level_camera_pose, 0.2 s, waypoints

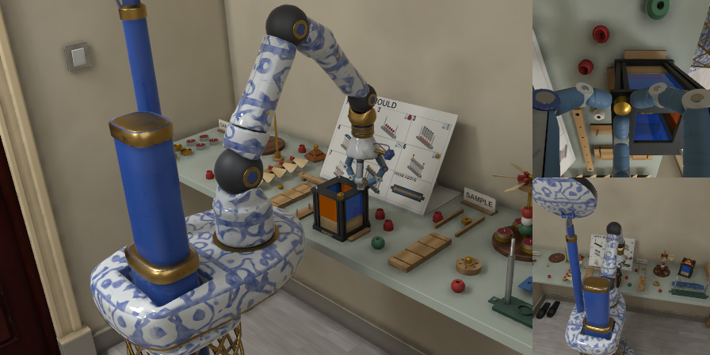R 205 762 1548, 0 100 -1, -98 -1 -19, 23, tips 0 -20 132, 17 10 133, -17 10 133. Base. Camera 891, -3 42 91, 100 8 0
R551690637500600499402499481023t500500500i500500500m500500500 B500500500

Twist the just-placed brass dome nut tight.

R551690637499600499408499462014t500505500i495497500m504498500
